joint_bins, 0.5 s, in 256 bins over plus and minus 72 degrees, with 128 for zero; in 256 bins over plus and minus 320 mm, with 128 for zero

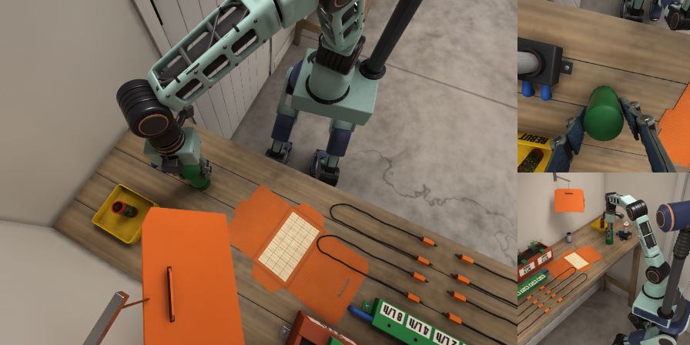R joints 13 28 -26 85 13 70 -59, 479 -282 76, 1 -1 -100, -31 95 -1, 56. Torso joints 222. Base. Camera 632 -39 668, -32 -13 -94, -30 95 -3

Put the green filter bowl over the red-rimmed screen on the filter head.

128 128 128 128 128 129 128 77 128 128 128 128
